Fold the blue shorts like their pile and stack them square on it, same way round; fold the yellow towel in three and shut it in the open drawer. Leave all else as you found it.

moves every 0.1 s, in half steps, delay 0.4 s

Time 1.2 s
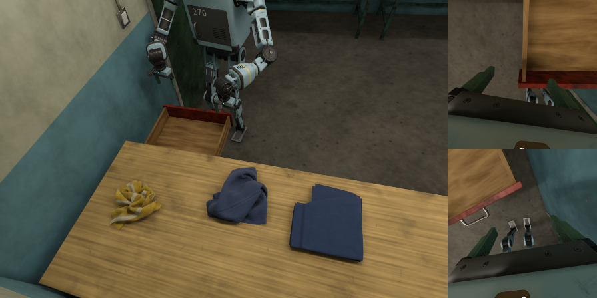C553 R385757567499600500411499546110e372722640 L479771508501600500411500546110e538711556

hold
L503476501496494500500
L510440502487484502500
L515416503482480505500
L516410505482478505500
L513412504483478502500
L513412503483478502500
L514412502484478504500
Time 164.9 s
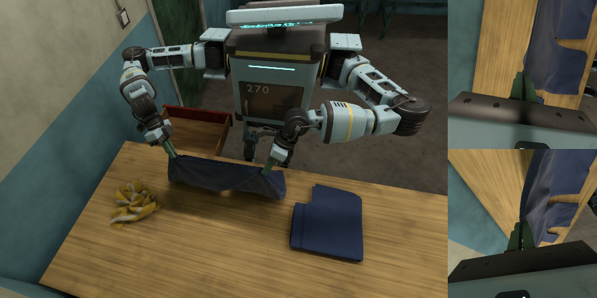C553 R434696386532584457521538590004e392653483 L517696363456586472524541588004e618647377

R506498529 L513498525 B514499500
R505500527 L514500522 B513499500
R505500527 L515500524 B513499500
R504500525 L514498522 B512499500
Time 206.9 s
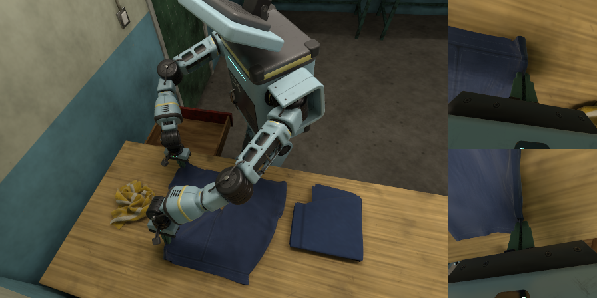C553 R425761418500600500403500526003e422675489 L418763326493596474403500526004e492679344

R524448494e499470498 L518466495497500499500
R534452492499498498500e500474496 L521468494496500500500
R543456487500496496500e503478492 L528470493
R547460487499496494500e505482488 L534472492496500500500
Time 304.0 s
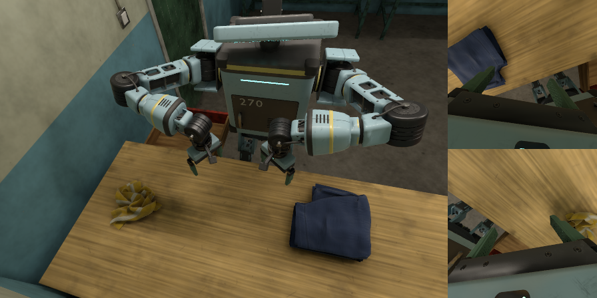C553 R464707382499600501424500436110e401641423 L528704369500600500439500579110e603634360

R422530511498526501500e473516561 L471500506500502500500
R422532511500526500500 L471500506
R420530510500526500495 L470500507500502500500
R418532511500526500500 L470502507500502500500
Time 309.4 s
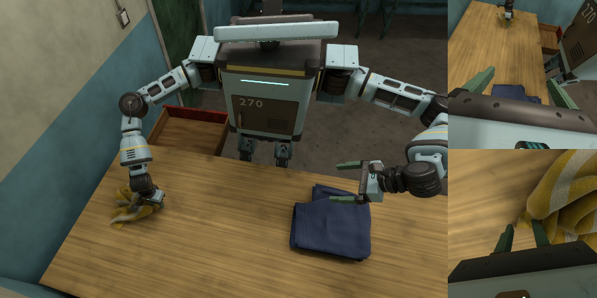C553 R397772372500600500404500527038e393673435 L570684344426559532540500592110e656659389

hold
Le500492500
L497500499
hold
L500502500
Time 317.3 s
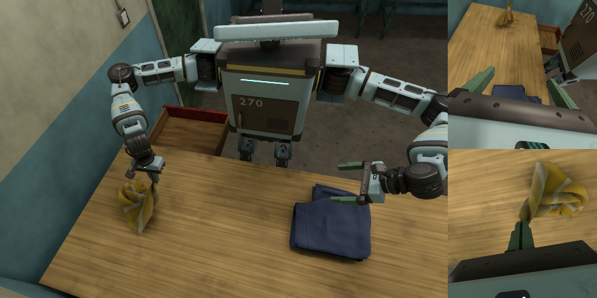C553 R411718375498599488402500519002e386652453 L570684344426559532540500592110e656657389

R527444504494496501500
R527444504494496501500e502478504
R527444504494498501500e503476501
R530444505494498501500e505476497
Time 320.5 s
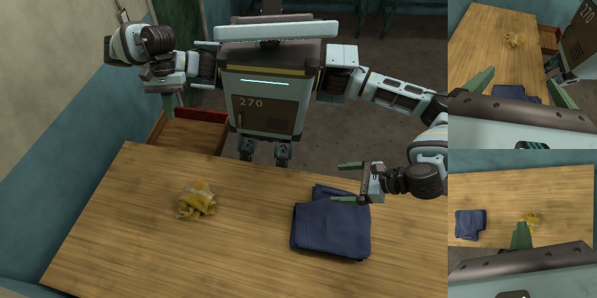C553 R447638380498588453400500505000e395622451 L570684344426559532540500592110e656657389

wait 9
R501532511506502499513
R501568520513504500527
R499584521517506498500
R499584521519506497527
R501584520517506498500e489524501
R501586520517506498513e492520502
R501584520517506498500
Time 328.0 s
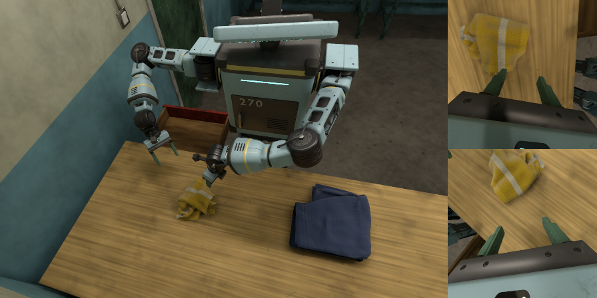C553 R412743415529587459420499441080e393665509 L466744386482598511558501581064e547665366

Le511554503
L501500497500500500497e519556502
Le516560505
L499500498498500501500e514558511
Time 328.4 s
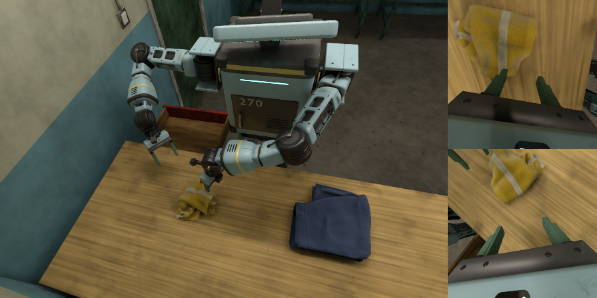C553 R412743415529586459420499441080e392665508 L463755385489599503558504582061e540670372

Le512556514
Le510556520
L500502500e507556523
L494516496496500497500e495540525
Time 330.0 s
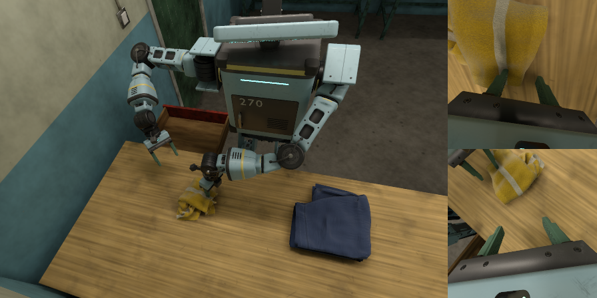C553 R412743415529586459420499441080e393665508 L462766385492600498558507581058e543700382

L505518509
L504516507502500499500
hold
hold
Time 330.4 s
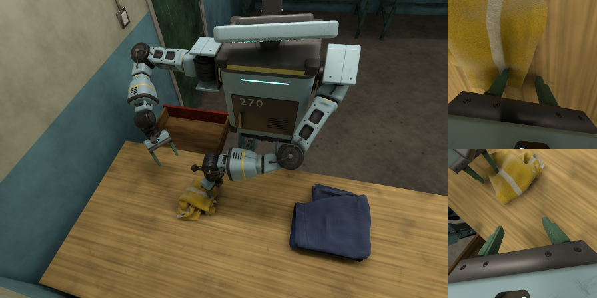C553 R412743415529587459420499441080e392665508 L463770386492600497558507581055e543702383

hold
L504512503497500504500
L504518503492500506500
L504518503490502507500
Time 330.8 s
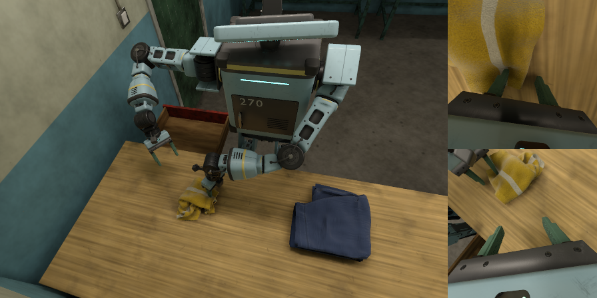C553 R412743415529587459420500440080e392665508 L463771387491600496557508581055e543702383

L503514501490502507493
L499512498492500506500
L498512496493500504487
L498508496495500503500
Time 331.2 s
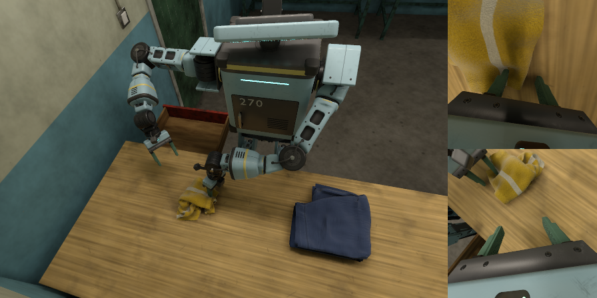C553 R412743415529587459420499440080e392665508 L463772387487599491557515581056e545703383

L495506496496500502492
L495506494496500502500
L495506496496500502493
L496506493
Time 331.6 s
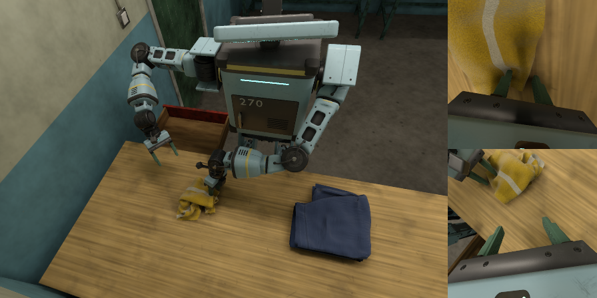C553 R412743415529587459420500441080e392665508 L463773386481597483556525579042e547705382

L497504495498502501492
L496502493
L496504493502500499494
L496502493
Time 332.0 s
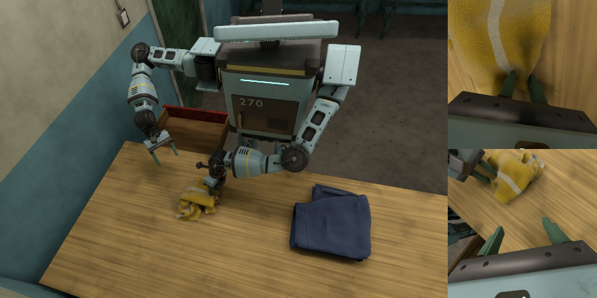C553 R412743415529587459420499441080e393665508 L462773385479596479555529578028e548705382

L497504495501500497492
L495502491499500498492
L496502493502500499495
L497504495502500499495
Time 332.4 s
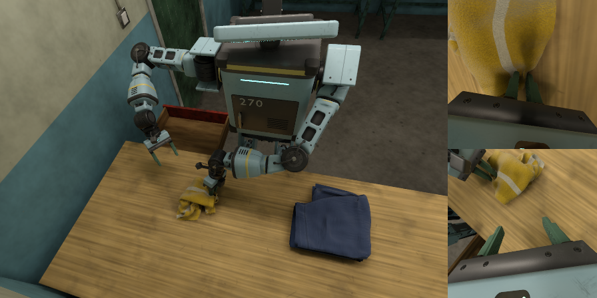C553 R412743415529586459420499441080e393665508 L461772384478595479555530578015e547705382

L498504496
hold
hold
hold
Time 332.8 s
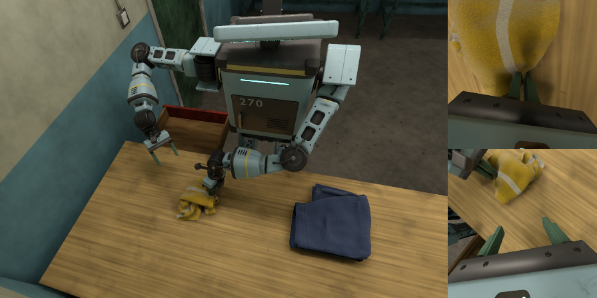C553 R412743415529586459420499441080e393665508 L460772383478595479555530578008e547704382

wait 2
L504492498502498499500
L508478498504496500500
L510472497506496499500
L509470500506496499500
L510464497507496501500e511482481
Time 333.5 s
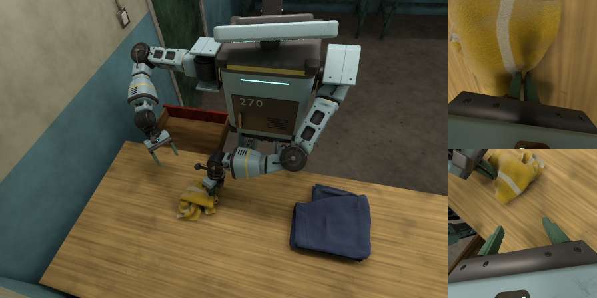C553 R412743415529586459420499441080e393665508 L460772383479595479555529578008e546704382

L512460494509496500500
L515458494511496499490
L515460494511496499500
L514458493509496500500
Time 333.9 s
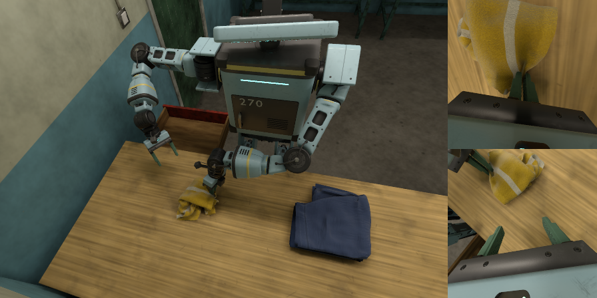C553 R412743415529586459420499441080e393665508 L462766383479596483553526581006e548702380

L515458494509496500500
L515460494511496499500
L513462495509498500500
L509478495504498500500
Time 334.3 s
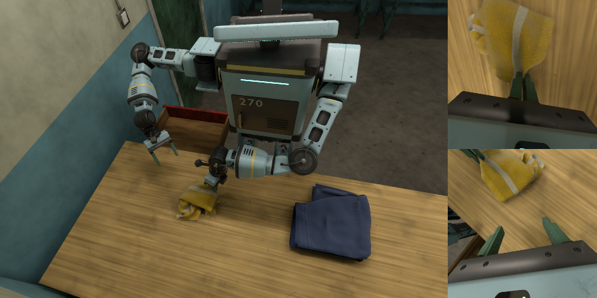C553 R412743415529586459420499441080e392665508 L466755381479597490550519584006e553698374

L502492499
hold
hold
L500500500502500499500
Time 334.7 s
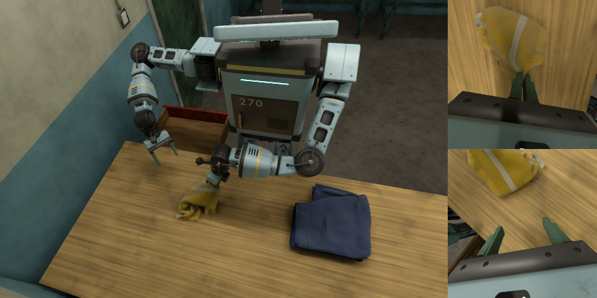C553 R412743415529586459420499441080e392665508 L468747380479598495549515586006e555696372

hold
hold
hold
R495490496499494498500 L513482495502498499500
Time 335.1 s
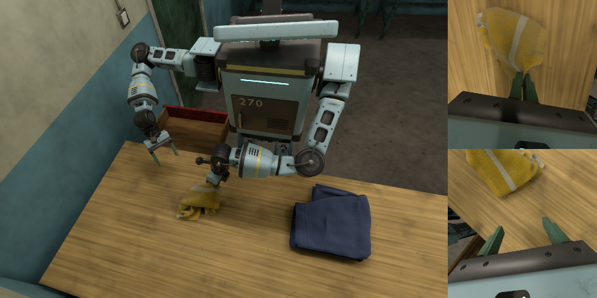C553 R412743415529586459420499441080e392665508 L468747380480598495548514586006e556696371

R491480491499488498500 L527464491504498500500
R492476488499488498500 L530458489506498499500
R492476488499488498500 L530460489506498499500
R490476489499488498500 L529458490506498499500
R490476489498488496500 L529456490
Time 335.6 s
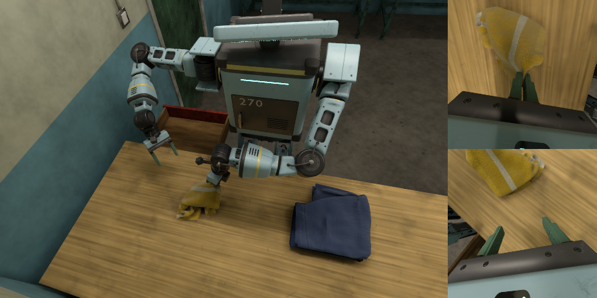C553 R411742415531586460421500439080e392665508 L469746380480598496548513587005e556695371

R490476489496490497500 L529458490505498497500
R490476489497490499500 L530460489506498499500
R489476488499488498500 L530458489506498499500
R490476489499488498500 L530458489506498499500
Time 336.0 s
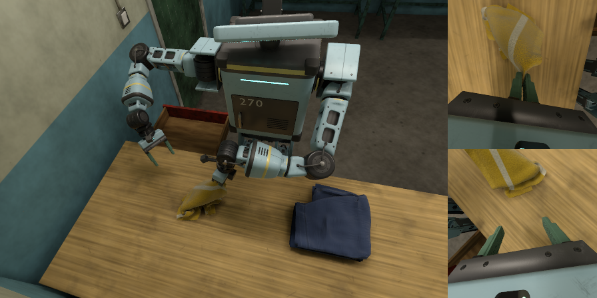C553 R409737413535586462427500432080e391665506 L476736377480598500547510588005e562692367

R490476489499488498500 L528458488506498499500
R490476489499488498500 L528458488504496500500
R490476489499490498500 L529458490504498498500
R490476489497490499500 L530458489505498497500e522474486
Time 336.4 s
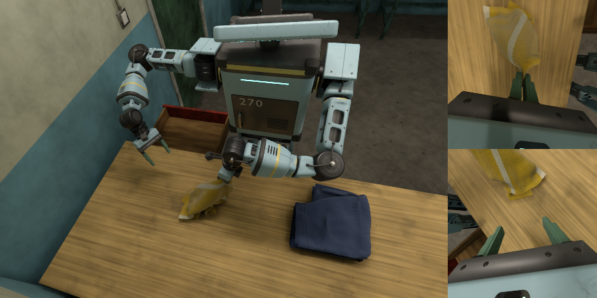C553 R407731410540584464433500426080e390664504 L483727375481598503545506589005e568689363

R490476489497488499500 L530456489506498499500
R491480491499490498500 L527460491506498499500
R495488494499494498500 L515476494
hold
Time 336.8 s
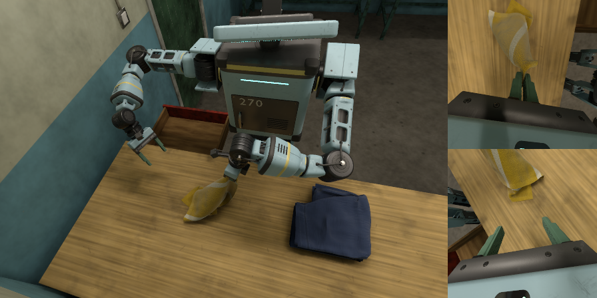C553 R405726408544583467439501420080e389664501 L489717372481598506544503590005e573685361

L500500500
hold
hold
hold
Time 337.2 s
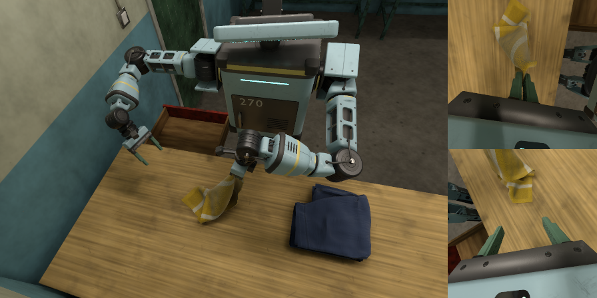C553 R403722406547583469445500416080e388663498 L494709370481598509543499590005e577681359

L500502500
hold
hold
R501500497
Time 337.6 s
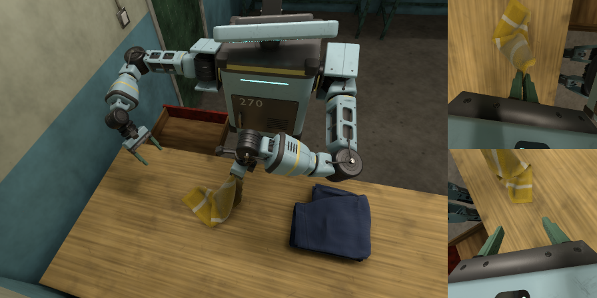C553 R403722406548582469445500416080e388663498 L494709370482598509543499590005e577681359

hold
R500500500
hold
hold
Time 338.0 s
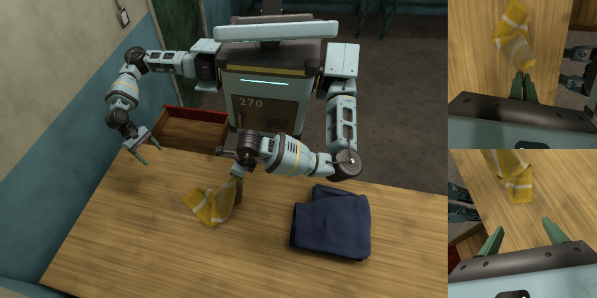C553 R403722406547582469445500416080e388663498 L494709370482598509543499590005e577681359

hold
hold
hold
hold
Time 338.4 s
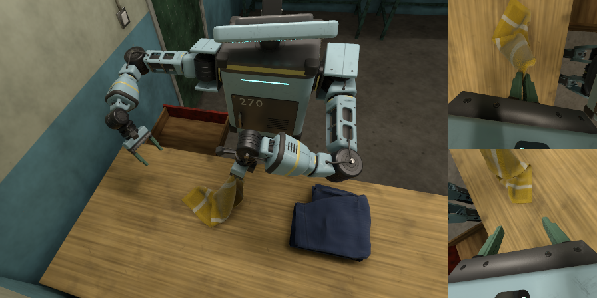C553 R403722406547582469445500416080e388663498 L494709370482598509543499590005e577681359

R504500500499500498500 L501490497501488502500
R509500500497502495497 L500478496501478502500
R513500498495502494500 L499472494499474503500
R513500498495502494500 L500474496499474503500
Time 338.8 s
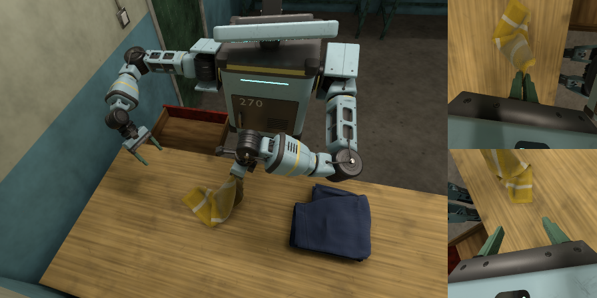C553 R403722406547582469445500416080e388663498 L494709370482598509543499590005e577681359

R511500499496502493500 L500476496501474502500e506476495
R511500499496502493500e503508505 L499474494501474502500e509464491
R511500499496502493500 L501474493499474503500e507470492
R511500499495502494497 L502476495499474503500e503482496
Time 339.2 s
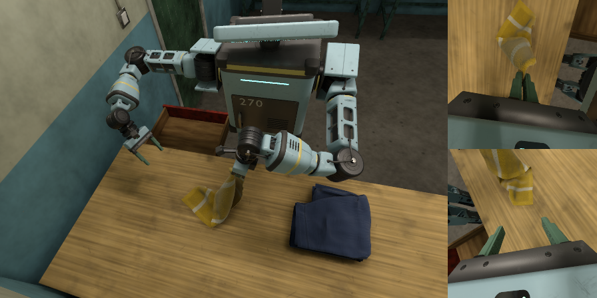C553 R405722405550580467445500417077e388663499 L494706369479598507530500595005e577680358

R511500499495502494500 L500474496499474503500
R511500499495502494500 L499474494501476502500
R511502499497502495500 L499476494501476502500
R511500499497502495497 L499474494499474503500
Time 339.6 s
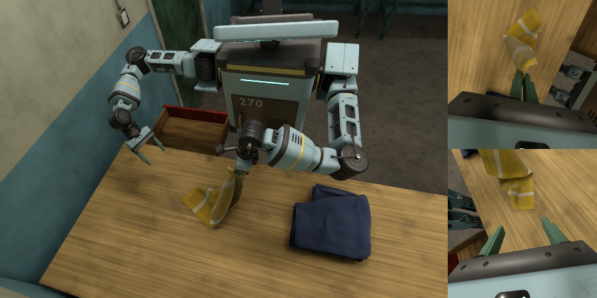C553 R407722405553577464443501418077e389664500 L494700368477597502511500599005e578674357

R511498499495502494500 L500474496499474503500e504472495
R511500499495502494500 L500474496500474504500e508460494
R511500499496502493500 L501474493499474503500e505466497
R511500499496500493500 L502476495501474502500e499478498
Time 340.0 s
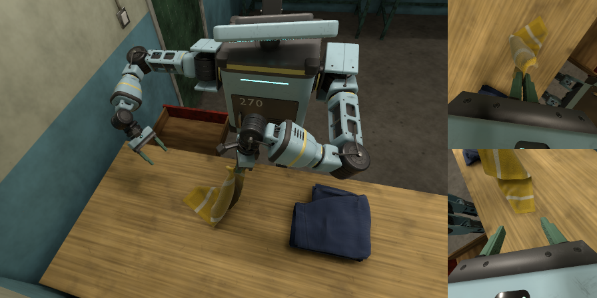C553 R410722405556573460442500418074e389665501 L494695367475597498492500600005e578671357

R510498497495500494500 L499476494499474503500
R508500498495502496500 L496482493499476503500
R509500500495502496500 L497480495497476504500
R511502499496502493500 L497482495496474502500e498470501
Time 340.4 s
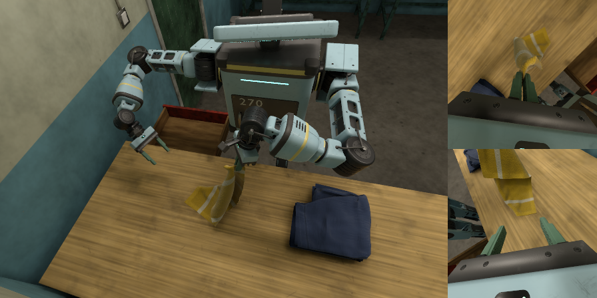C553 R412722405559569457441500419071e390665502 L494689366474596492472500596005e579664356

R511500499496502493500 L498482492496474502500e503458501
R508498498495500496500 L498482492497476504500e501466502
R509500500495500496500 L499484494497476504500
R508500498495502496500 L499482494497474504500
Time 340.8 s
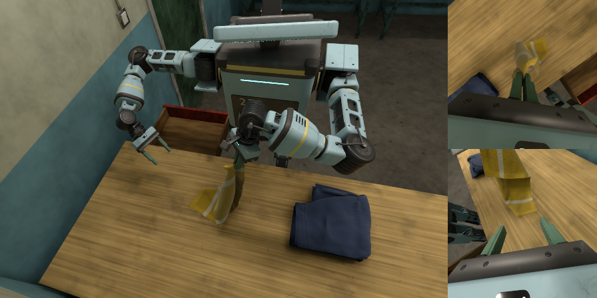C553 R414722404561565454440500420071e390666503 L494684364474596486455500589005e577661356

R508500498495502496500 L496482493496474502500e493470504
R508500498496502493500 L496480493496474502500e496456505
R509500500496502493500 L499482494497476504500e496464505
R508500498495502496500 L499484494499476503500
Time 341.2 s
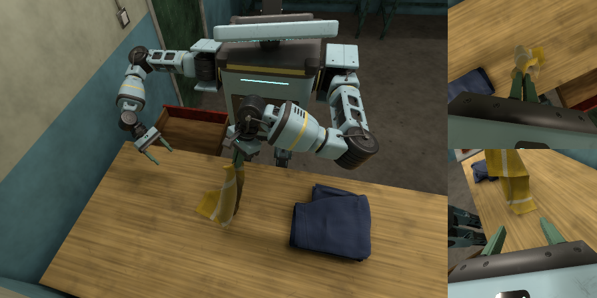C553 R416722404564560452440500420071e390666504 L493680363475595479439501579005e577654356

R508500498495502496500 L499480494497476504500
R509500500495500496500 L497480495496474502500e493468508
R509500500495500496500 L499482494496474502500e495456512
R508500498495502494500 L499482494496474502500e494464510
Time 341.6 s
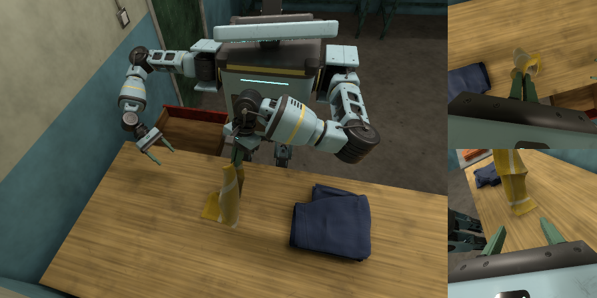C553 R418722404566556449439501421071e391667504 L493676361478594473424502565005e576647357

R511500499496502493500 L499484494497476504500e490476507
R509500500497502495500 L499482494497476504500e491470509
R508500498495502496500 L499480494496476502500e494460514
R508500498495500496500 L500482496498476501500e491466514
